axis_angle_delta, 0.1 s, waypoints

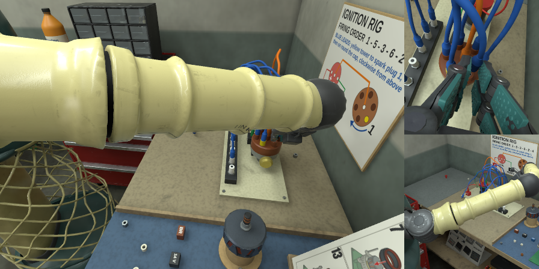R 865 -506 170, 31 59 -74, 88 -47 -1, 13. Base. Camera 507 -868 520, 27 74 -61, 94 -35 -1

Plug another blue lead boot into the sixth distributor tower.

position: 0.1 0.0 -2.6; rotation: 0.70 -0.67 -0.27 0.3; gripper: 0.0
base: 0.0 0.0 0.0
